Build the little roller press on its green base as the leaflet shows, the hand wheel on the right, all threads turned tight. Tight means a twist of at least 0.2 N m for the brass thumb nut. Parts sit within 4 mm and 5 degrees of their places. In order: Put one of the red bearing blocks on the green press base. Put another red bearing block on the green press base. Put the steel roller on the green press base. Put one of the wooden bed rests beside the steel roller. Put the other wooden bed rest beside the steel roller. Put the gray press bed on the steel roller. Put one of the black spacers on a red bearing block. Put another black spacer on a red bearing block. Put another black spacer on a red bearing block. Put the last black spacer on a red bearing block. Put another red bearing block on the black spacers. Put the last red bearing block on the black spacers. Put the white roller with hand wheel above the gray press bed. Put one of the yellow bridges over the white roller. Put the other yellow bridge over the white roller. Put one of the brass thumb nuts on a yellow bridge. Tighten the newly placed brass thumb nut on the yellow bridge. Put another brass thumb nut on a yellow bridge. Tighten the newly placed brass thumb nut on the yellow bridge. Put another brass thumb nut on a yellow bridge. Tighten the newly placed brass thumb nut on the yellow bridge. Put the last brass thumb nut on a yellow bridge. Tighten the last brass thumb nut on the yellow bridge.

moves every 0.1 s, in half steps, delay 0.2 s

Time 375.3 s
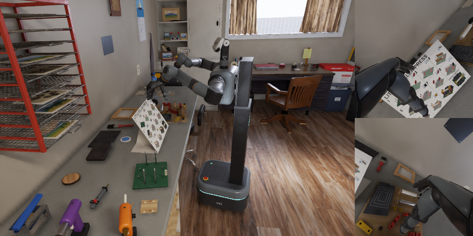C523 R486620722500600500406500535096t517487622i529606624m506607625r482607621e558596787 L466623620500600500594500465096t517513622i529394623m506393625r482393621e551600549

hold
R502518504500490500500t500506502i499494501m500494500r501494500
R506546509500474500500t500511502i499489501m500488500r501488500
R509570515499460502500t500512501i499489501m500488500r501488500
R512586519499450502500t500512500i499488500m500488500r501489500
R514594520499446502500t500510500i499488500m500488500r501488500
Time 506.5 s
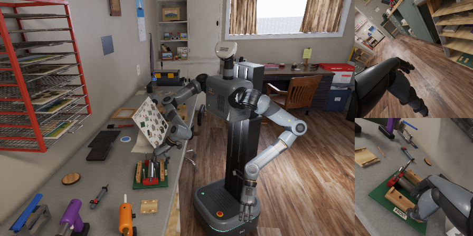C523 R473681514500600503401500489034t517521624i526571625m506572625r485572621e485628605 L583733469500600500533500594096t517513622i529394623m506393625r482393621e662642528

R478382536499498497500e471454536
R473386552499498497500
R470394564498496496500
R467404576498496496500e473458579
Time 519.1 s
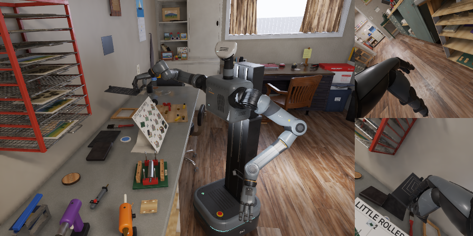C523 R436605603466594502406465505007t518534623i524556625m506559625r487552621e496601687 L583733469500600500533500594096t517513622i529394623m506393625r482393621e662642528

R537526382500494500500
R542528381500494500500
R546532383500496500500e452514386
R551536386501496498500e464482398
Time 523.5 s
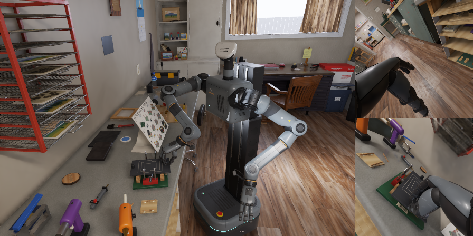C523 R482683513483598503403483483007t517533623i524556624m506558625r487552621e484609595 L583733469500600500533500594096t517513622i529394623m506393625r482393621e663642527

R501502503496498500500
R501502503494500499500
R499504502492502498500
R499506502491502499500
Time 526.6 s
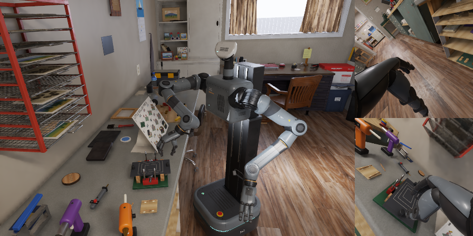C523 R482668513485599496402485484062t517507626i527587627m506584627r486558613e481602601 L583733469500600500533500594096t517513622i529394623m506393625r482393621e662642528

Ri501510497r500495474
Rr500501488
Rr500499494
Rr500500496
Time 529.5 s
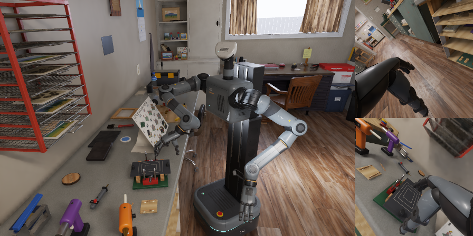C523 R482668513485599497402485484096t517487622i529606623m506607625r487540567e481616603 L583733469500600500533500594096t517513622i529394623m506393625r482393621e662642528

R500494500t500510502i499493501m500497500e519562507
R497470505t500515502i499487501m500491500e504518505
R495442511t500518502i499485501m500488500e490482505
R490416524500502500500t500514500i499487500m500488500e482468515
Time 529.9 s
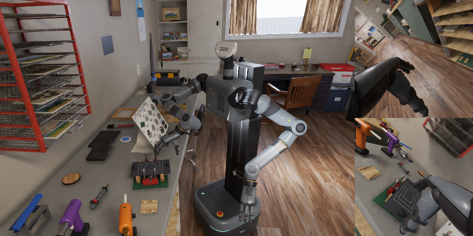C523 R482666513485599496402485484095t517492623i529601624m506605625r487540567e484627605 L583733469500600500533500594096t517513622i529394623m506393625r482393621e662642528

R482406541t500512500i499487500m500488500e479470527
R472406558499504497500t500513500i499488500m500488500e470458545
R464412574499506497500t500515500i499488500m500488500e469458558
R460422585499506497500i499488500m500488500e474468569
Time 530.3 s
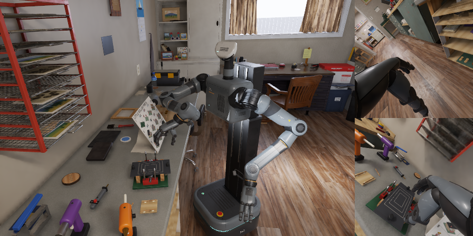C523 R479648520485599496402485485059t517510624i527583625m506589625r487540567e479619611 L583733469500600500533500594096t517513622i529394623m506393625r482393621e662642528

R455430592499508497500t500502500i500495500m500488500e479476581
R451440599499508497500t500501500i500495500m500490500e484478591
R449448602500506496500t500502500i500498500m500495500e491478600
R448456604500506496500t500502500m500499500
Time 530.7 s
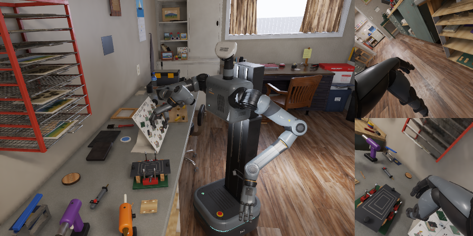C523 R471631539487599495401486490035t517521624i526572625m506574625r487540567e474614630 L583733469500600500533500594096t517513622i529394623m506393625r482393621e662642528

R447460606500504496500t501511498i500494499m500496499r500500498
R448466609500502496500t500502500i500499500m500499500r500501500
R451470611500500496500t500499500i500501500m500499500r500500501
R453474612500500496500r500500501
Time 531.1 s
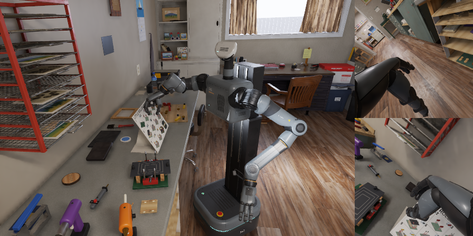C523 R458621565490599494401490494023t517528623i525567624m506569624r487540566e477611653 L583733469500600500533500594096t517513622i529394623m506393625r482393621e662642527

R455478613499500495500e553480609
R458484615499498495500e568472612
R463486618500498496500e577474604
R471490616500498496500e580492588 Le500500500
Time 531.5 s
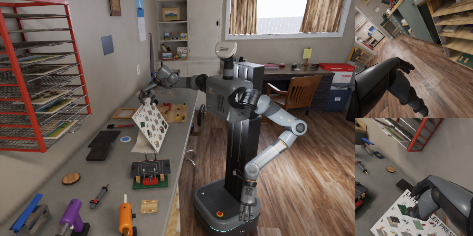C523 R450616587494600493400493493029t517524623i526570624m506569624r487540567e489608679 L583733469500600500533500594096t517513622i529394623m506393625r482393621e662642527

R477496610499496497500e571528564
R485500613501496498500e562564545
R491506621502496497500
R501512625502496497500
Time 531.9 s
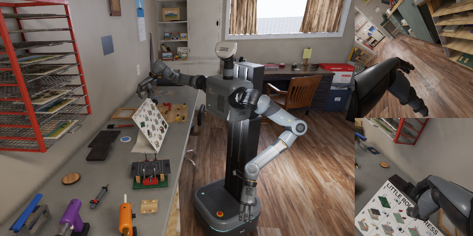C523 R445615612497600493401496489029t517524623i526570624m506569624r487540567e505614694 L583733469500600500533500594096t517513622i529394623m506393625r482393621e662642527

R513518625501494498500
R524524622503492499500e577570516
R531530618504492498500e585552519
R539534613504492498500e585550510
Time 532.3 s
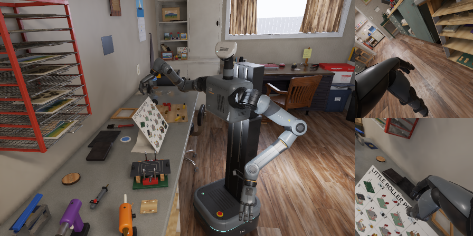C523 R448618642498600493402497483029t517524623i526570624m506569624r487540567e521632698 L583733469500600500533500594096t517513622i529394623m506393625r482393621e662642527

R548538609502490497500e594540511
R553542605502490497500e595540502
R557546603504490498500e593536494
R560550598504488498500e597524494
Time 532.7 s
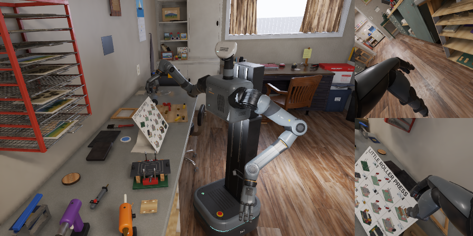C523 R456625664500600494403498476029t517524623i526570624m506569624r487540567e541642700 L583733469500600500533500594096t517513622i529394623m506393625r482393621e662642527

R562554594503488499500e593524486
R562556590503488499500
R562560587504486498500
R561566584504486498500
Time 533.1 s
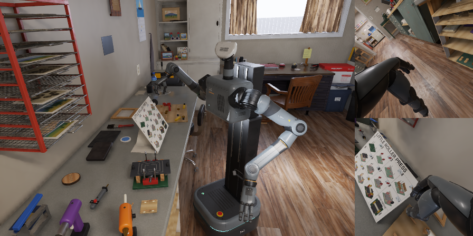C523 R470636685500600496406498467029t517524623i526570624m506569624r487540567e561648696 L583733469500600500533500594096t517513622i529394623m506393625r482393621e662642527

R563570581503486499500
R562574575503488499500
R558580570503488499500
R553588563504490500500
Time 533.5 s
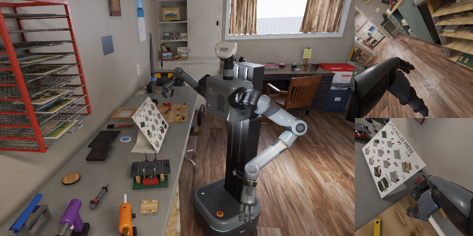C523 R484651703500600498410499457029t517524623i526570624m506569624r487540567e574653688 L583733469500600500533500594096t517513622i529394623m506393625r482393621e662642527

R548596555504494500500
R538594542503496499500
R524584526
R514570516
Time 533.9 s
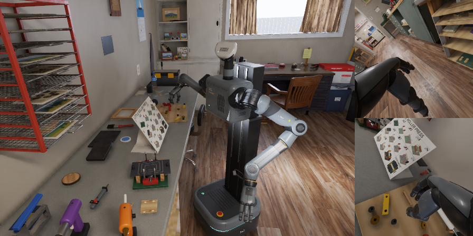C523 R496673717500600500413500451029t517524623i526570624m506569624r487540567e582655681 L583733469500600500533500594096t517513622i529394623m506393625r482393621e662642527

R508558510
R502536504
R500512500
hold
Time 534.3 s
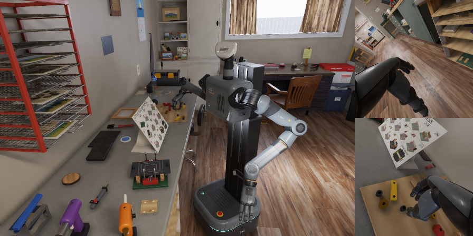C523 R499685720500600500413500451029t517524623i526570624m506569624r487540567e583658678 L583733469500600500533500594096t517513622i529394623m506393625r482393621e662642527

hold
R500518500500510500500
R500538500499522502500
R501542498502524501500
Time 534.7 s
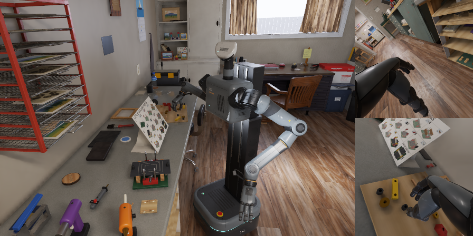C523 R498686720500600500412500452029t517524623i526570624m506569624r487540567e583658677 L583733469500600500533500594096t517513622i529394623m506393625r482393621e662642527

R501536498502518501500
R500532500500510500500
R498526499500504500500
R500514500
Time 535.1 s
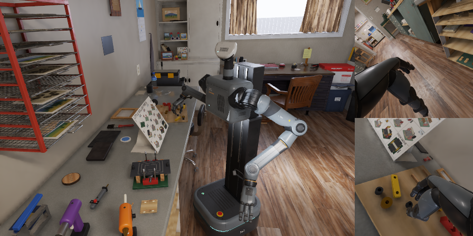C523 R499696720500600500406500467029t517524623i526570624m506569624r487540567e584661671 L583733469500600500533500594096t517513622i529394623m506393625r482393621e662642527

hold
R500500500
hold
Rt500503500i500498500m500498500
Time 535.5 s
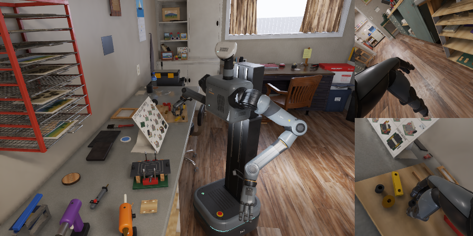C523 R498698720499600501406500467029t517524623i526570624m506569624r487540567e584662670 L583733469500600500533500594096t517513622i529394623m506393625r482393621e662642527

R500500500t500505500i500496500m500495500
R500500500500502500500t500505500i500496500
Rt500504500i500496500m500495500
R500500500500498500500t500504500i500496500m500495500
Ri500496500m500495500
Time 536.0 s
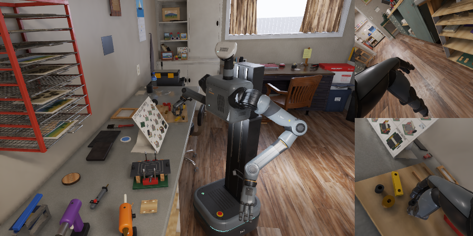C523 R498698720499600500405500468019t517529623i525565624m506564624r487540567e584662670 L583733469500600500533500594096t517513622i529394623m506393625r482393621e662642527

Rt500504500i500495500m500495500
Rt500504500i500495500m500495500
Rt500499500i500495500m500501500
Rt500501499i500499499m500499499
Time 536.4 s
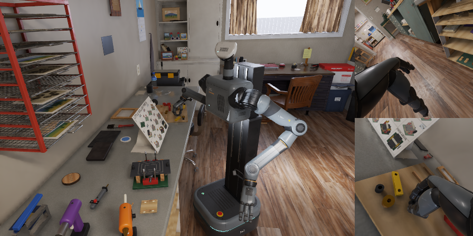C523 R498698720499600501406500467012t517532624i525560625m506560625r487540567e584662670 L583733469500600500533500594096t517513622i529394623m506393625r482393621e662642527

Rt500508498i500498499m500496498r500500499
Rt501514496i500497498m500493497r500500497
R500498500t501512497m500494498
R500490500i500496499r500500497
